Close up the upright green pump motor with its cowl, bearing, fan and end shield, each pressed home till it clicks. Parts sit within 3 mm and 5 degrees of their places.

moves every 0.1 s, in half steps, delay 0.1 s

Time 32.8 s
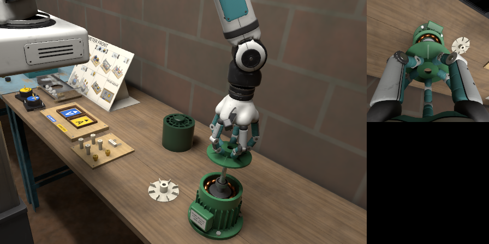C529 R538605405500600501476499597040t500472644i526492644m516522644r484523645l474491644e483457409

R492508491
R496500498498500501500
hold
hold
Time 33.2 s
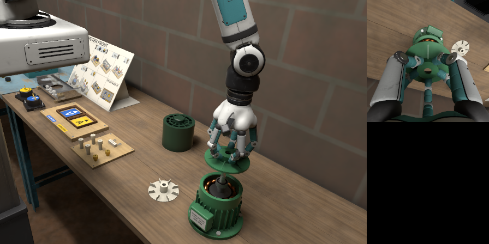C529 R538607404500600500476500597040t500472644i526492644m516522644r484523645l474491644e483458408

R496506500
R496518500
R496530500i457511466r525461464l541517466
R497538499
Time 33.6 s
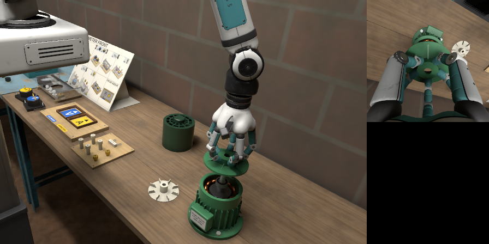C529 R537611405499600500476500597040t500472644i526492644m516522644r484523645l474491644e485461408

R499536498
R497534499
R496532500
R497532499
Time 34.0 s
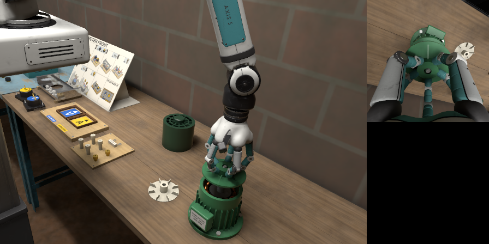C529 R537620404500600500476500597040t500472644i526492644m516522644r484523645l473491644e490467408

R497530499
R497528499
R497524499
R496524500
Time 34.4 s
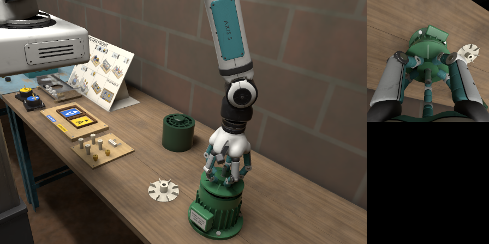C529 R537627404500600500476500597040t500472644i526492644m516522644r484523645l473491644e492473408

R496522500
R497518499
R498522501i458513466m473464465r527462464l542514466
R497522499
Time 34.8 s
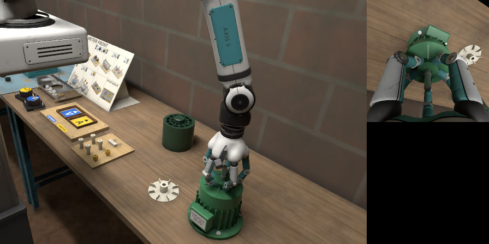C529 R537629404500600500476500597040t500472644i526492644m517522644r484523645l474491644e493475407

R497514499
R497502499
R497496499
R497492499
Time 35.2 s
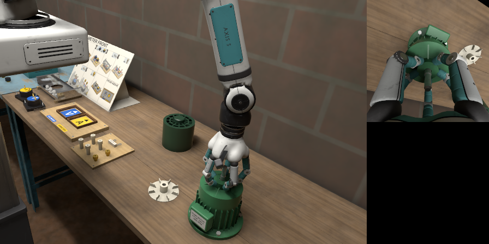C529 R537629404500600500476500597040t500472644i526492644m517522644r484524645l474491644e493474407

R497492499
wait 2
R497496499t500518491i475507486m484479486r515478486l524509487
R497498499t500499500i499500500m500499500r500499500l501500500
Ri500500501m500500501r500500501l500500501
R497496499i500500499m500500499r500500499l500500499
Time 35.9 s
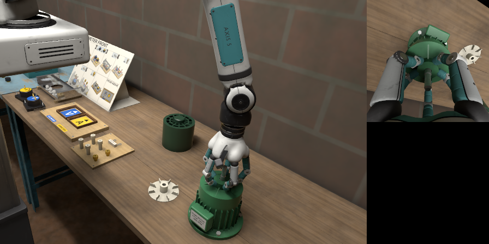C529 R537629404500600500476500597043t500471645i528492645m517523645r483525646l472490645e493474407

R497486499t500500499i500500499m500500499r501500499l500500499
R497472499i500500499r500500499
R497448499t500496500i504499500m502503500r498503500l497499500
R496432500t500490501i510497501m506508501r494507500l490497501
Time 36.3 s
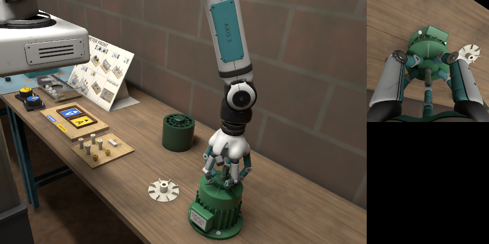C529 R537624404500600500476500597044t500470644i529492645m518524645r483526645l472490644e491469408

R495436503t500486502i513495501m508512501r491510501l486496502
R492450505t500488502i512495501m507511501r492509501l488497502
R475468520m505507501l492498501
R457484537
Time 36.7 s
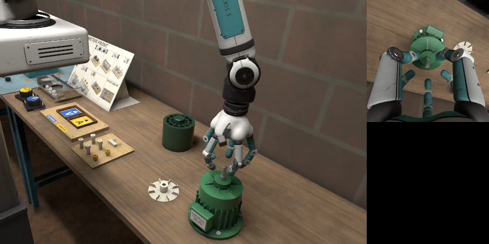C529 R536612405500600500476500597071t500456646i541487646m525535646r475535646l459486646e485460409

R439504550t500498500
R426522556r499501500l499500500
R421536552l499500500
R424548545
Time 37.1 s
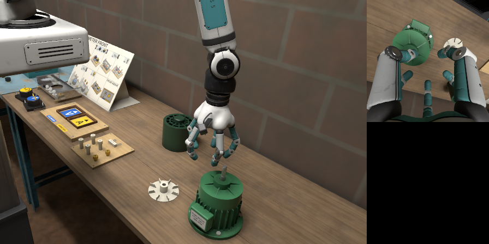C529 R522615417500600500476500597076t500454647i544486646m527537647r473537647l457486646e484458416

R427558538
R429566533
R434570530
R440572526
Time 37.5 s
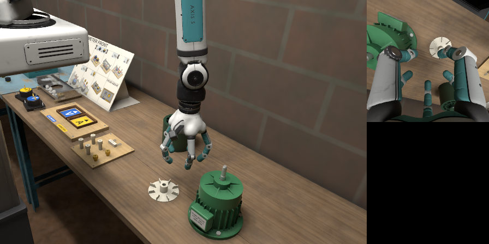C529 R506628425500600500476500597077t500453647i544486646m527537647r473537647l456486646e489467424

R455568519
R467560511
R480544506
R491526501
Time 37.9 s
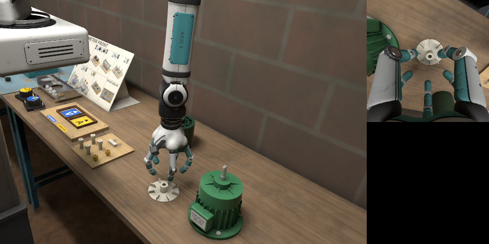C529 R498643429499600500476500597077t500453647i544486646m527537647r473537647l456486646e494479428

R497512499
R497506499
hold
R500498500
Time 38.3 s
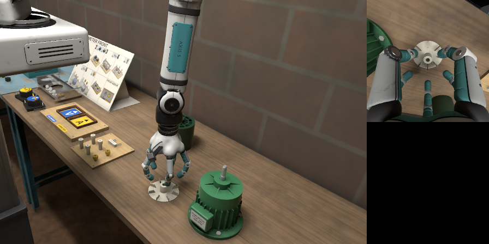C529 R497646429500600500476500597077t500453647i544486646m527537647r473537647l456486646e495482429

hold
hold
R500520500t500502500i499500500m499499500r501499500l501500500
R500542500t500505500i496501500m497496500r503496500l505501500
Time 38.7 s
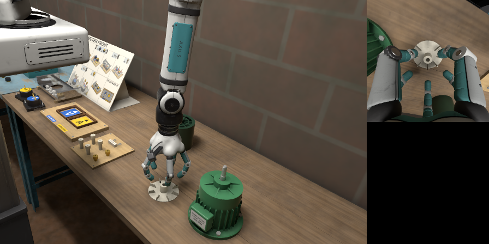C529 R497646429500600500476500597077t500453647i544486646m527537647r473537647l456486646e495483429

R500548500t500508500i492502500m495493500r505493500l508503500
R500544500t500510500i490503500m493491500r506491500l510503500
R499532498t500511500i490504500m493490500r507490500l511504500
R499518498t500512500i490504500m493490500r507490500l511504500
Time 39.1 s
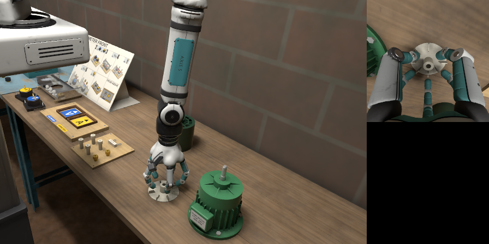C529 R498657429499600500476500597059t500463647i536488646m522530647r478530647l464488646e498493429

Rt500512500i489504500m493490500r507490500l511504500
Rt500512500i489503500m493490500r507490500l511504500
Rt500511500i489503500m493491500r507491500l511504500
Rt500505500i495501500m496495500r503496500l505501500
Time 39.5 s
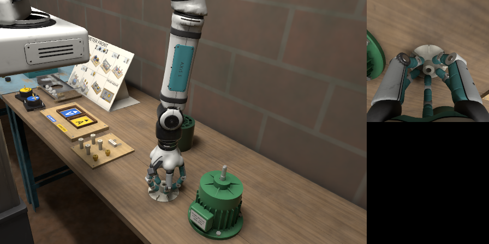C529 R498658429500600500476500597031t500477647i524492647m514519647r486519647l476493647e498494429

Rt500504500i495502500m497497500r503496500l505501500
Rt500505497i494502497m495493495r504494496l507502496
Rt500515492i482506489m487482487r512483488l519506489
R499488498t500521487i474508482m483475480r517477481l526509482
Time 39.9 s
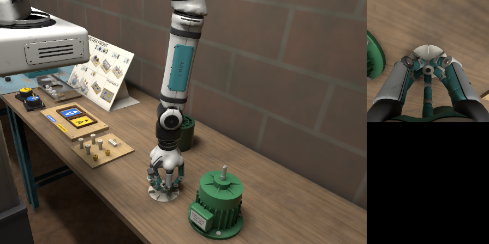C529 R498658429500600500476500597022t500481647i519494646m511516647r489515646l482494646e498494429

R499470498t500515492i483506490m488482488r511485489l517506490
R502444496t500514492l517505490
R507424493m489483488l516504490
R516410488t500515491i483507489m488482487r511485489l518504489
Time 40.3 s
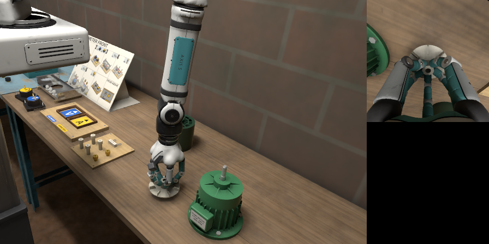C529 R499650429500600500476500597020t500482646i518494645m510515646r490514646l483495645e495483428

R524404482t500517490i480508487m487480485r513483487l520505487
R534406479t500519488i478509485m485477482r514480484l523506485
R540410473t500520487i476509483m484476480r515479482l525507483
R548416468
